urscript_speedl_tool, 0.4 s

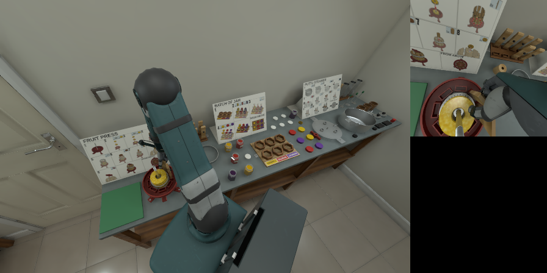R -233 735 430, -19 82 -55, 21 58 79, 4, tips 17 35 124, 23 54 76, 5 53 80. Base. Head -53 49. Camera 902, 0 75 66, 100 0 0

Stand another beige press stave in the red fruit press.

speedl(in_tool([0.036, -0.043, -0.152, 0.01, 0.27, 0.40]), a=5)
rq_move(245)
set_thumb([0.000, 0.000, 0.000])
set_index([0.000, 0.000, 0.000])
set_middle([0.000, 0.000, 0.000])
set_base([0.000, 0.000, 0.000])
set_head([0.00, 0.00])
